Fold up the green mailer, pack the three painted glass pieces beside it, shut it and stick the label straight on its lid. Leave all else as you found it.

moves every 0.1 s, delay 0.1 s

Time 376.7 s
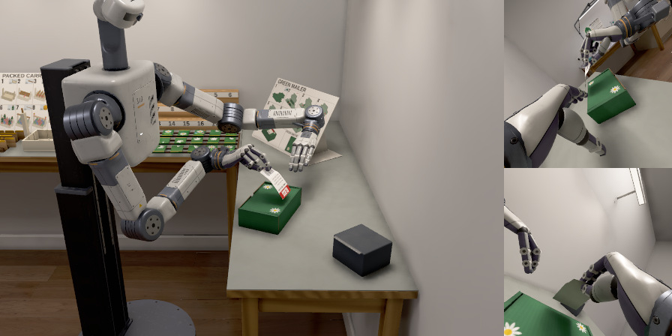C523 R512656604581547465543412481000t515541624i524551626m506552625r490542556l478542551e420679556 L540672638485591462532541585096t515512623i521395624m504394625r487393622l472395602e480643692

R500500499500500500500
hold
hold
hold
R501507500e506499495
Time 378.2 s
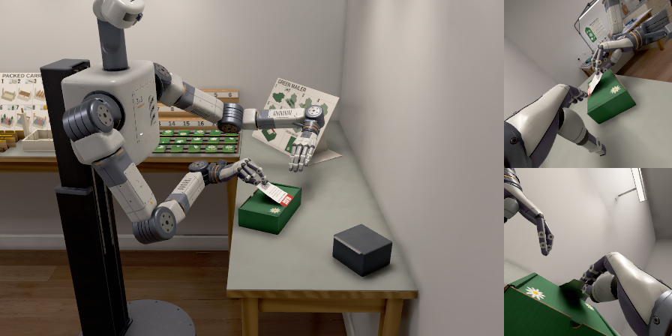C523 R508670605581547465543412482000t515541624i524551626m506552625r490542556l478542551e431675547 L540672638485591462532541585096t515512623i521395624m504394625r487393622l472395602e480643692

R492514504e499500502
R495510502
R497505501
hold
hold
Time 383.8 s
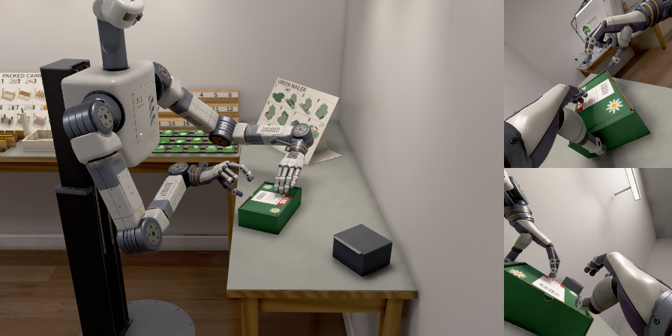C523 R494667592582549470547413484066t515507625i523587625m507588625r490540566l479539559e420676527 L524681617485591462533541585096t515512623i521394624m504398626r487393622l472395602e470655690

R510495435501488503500e490470416 L485508507
R510495435500488503500e486461417 L493511503e493502507
R510495436501488503500 L497512502
R510495435501488503500 L498511501
R510495435501488504500
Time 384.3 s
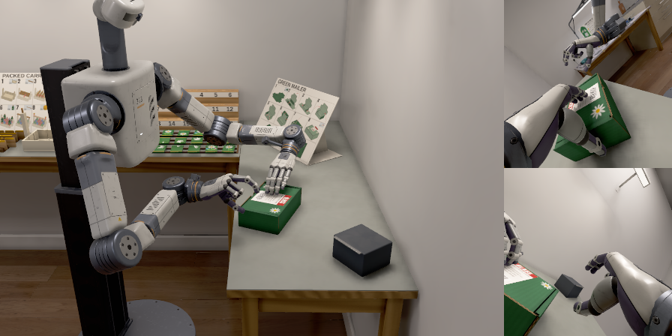C523 R498665563584553487553415492070t515504625i523589625m507589625r490540566l479539559e413658489 L519685619485591462534541585096t515513623i521394624m504394625r487393622l472395602e467656694

R508496447501490503500 L499500500
R504497470 L498494500
L496490501
R500500500 L493487504
L489491506
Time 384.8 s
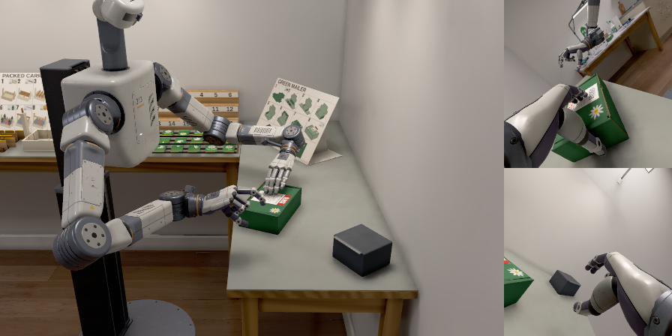C523 R500664546583556497556417497070t515504625i523589625m507589625r490540566l479539559e407644476 L518684619485591462534541585096t515513623i521394624m504394625r487393622l472395602e466656694

L485497507
L486504506
L491508504
L496510502
L498511501
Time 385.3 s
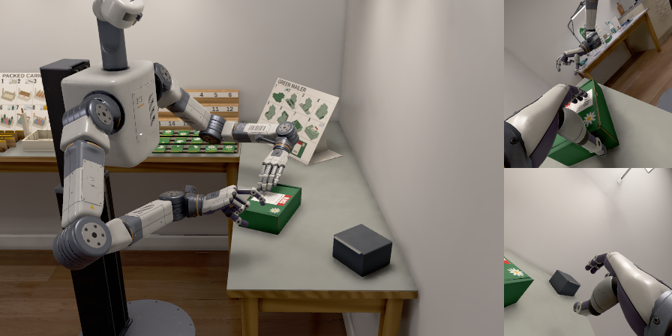C523 R500664546583556497556417497070t515504625i523589625m507589625r490540566l479539559e407644476 L513683622485591462534541585096t515513623i521394624m504394625r487393622l472395602e462657699

L499509500
L499505500
hold
hold
L500502500
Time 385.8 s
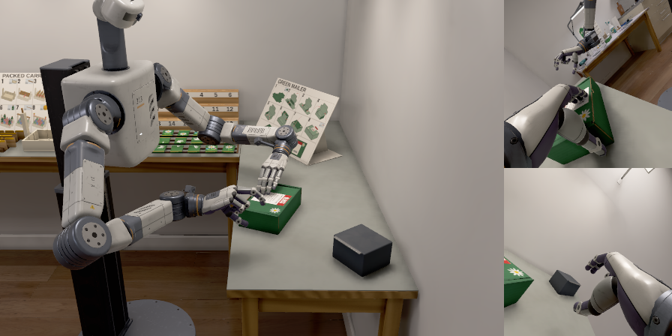C523 R500664546583556497556417497070t515504625i523589625m507589625r490540566l479539559e407644476 L512686622485591462534541585096t515513623i521394624m504393625r487393622l472395602e461657699

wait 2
L500504500m500502501
L500506500
hold
L499506499m500504501
Li499501501m500505502
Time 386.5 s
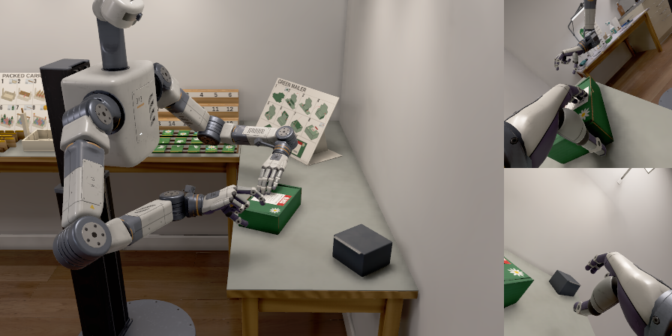C523 R500664547583556497556417497070t515504625i523589625m507589625r490540566l479539559e407644476 L512686622485591461534542584096t515512623i522393624m504391624r487393622l472395602e461658699

hold
hold
Lm501506502
Li500502500m501507502
R502500500
Lm501507502
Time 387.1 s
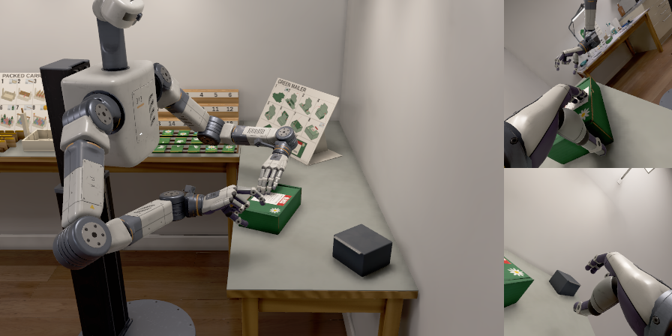C523 R500664546583556497556417497070t515504625i523589625m507589625r490540566l479539559e407644476 L512686622485590460533543584096t515512623i521394624m504391625r487393622l472395602e461658698

Lm500508502
R501501499 Li500503501
Li500505502
Li500506502m500509502
L500501500i500507502
L500494500i500507502
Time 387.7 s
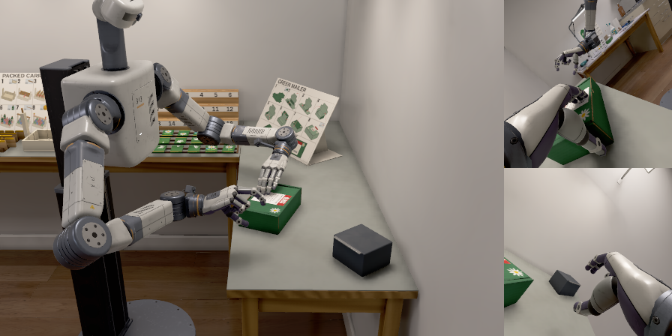C523 R500664546583556497556417497070t515504625i523589625m507589625r490540566l479539559e407644476 L512686622485590460533543584096t515512623i521397625m504393625r487393622l472395602e461658698

L500487500i500508502
L500481501m501506501
L504476508i500497499m500498499
L511474521i500491498m500494498
L519474533
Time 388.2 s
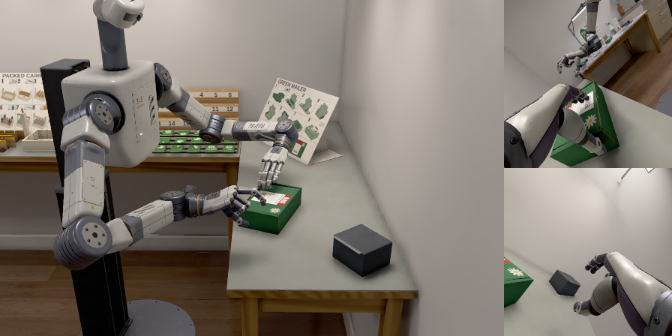C523 R501664546583556497556417497070t515504625i523589625m507589625r490540566l479539559e407644476 L513679624485591462534541585096t515513623i521401626m504399626r487393622l472395602e462656700

L523476542i500495499m500496499
L524477544
L524478545
L524478544
R500500500 L524478544
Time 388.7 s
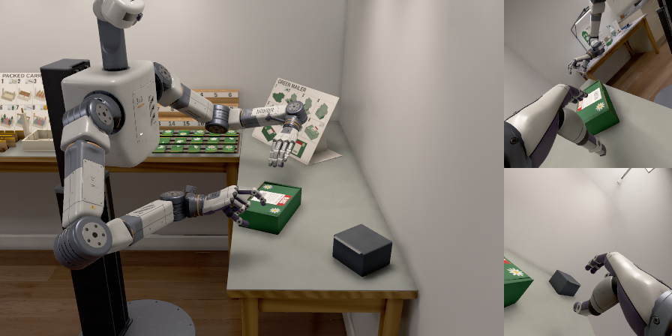C523 R501664546583556497556417497070t515504625i523589625m507589625r490540566l479539559e407644476 L525666645485591462534541585096t515513623i521395624m504394625r487393622l472395602e468646705

L519482535
L511490521
hold
hold
L500500499
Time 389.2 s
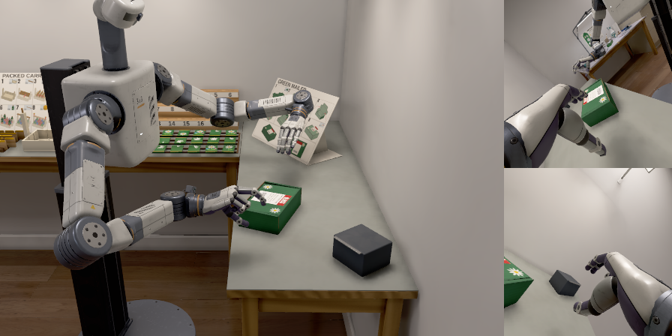C523 R501664546583556497556417497070t515504625i523589625m507589625r490540566l479539559e407644476 L530662654485591462534541585096t515513623i521395624m504394625r487393622l472395602e471641706

hold
hold
hold
R499500501 L500500500
hold
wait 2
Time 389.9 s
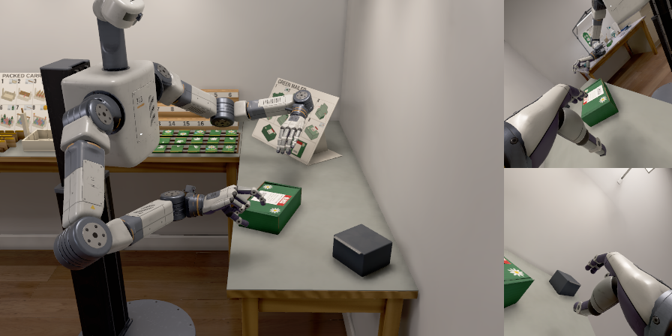C523 R500664547583556497556417497070t515504625i523589625m507589625r490540566l479539559e407644476 L530662654485591462534541585096t515513623i521395624m504394625r487393622l472395602e471641706

hold
hold
hold
hold
hold
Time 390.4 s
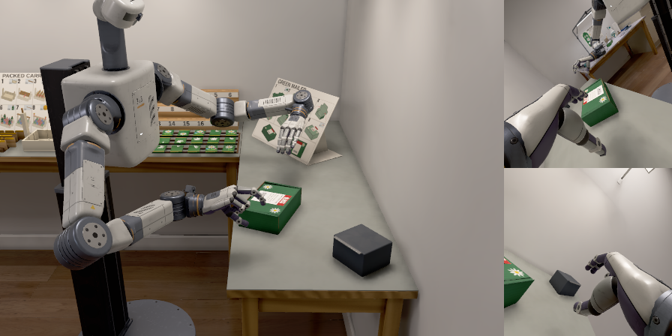C523 R500664547583556497556417497070t515504625i523589625m507589625r490540566l479539559e407644476 L530662654485591462534541585096t515513623i521395624m504394625r487393622l472395602e471641706

hold
hold
hold
hold
hold
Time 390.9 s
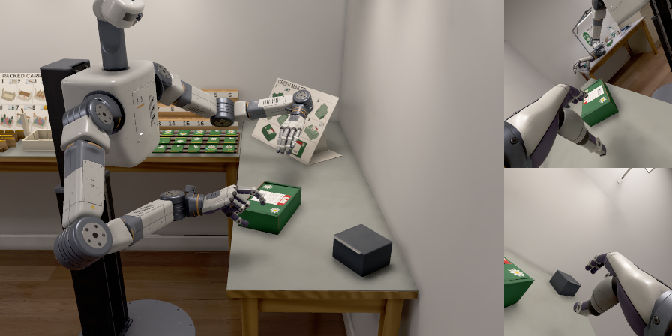C523 R500664547583556497556417497070t515504625i523589625m507589625r490540566l479539559e407644476 L530662654485591462534541585096t515513623i521395624m504394625r487393622l472395602e471641706

done
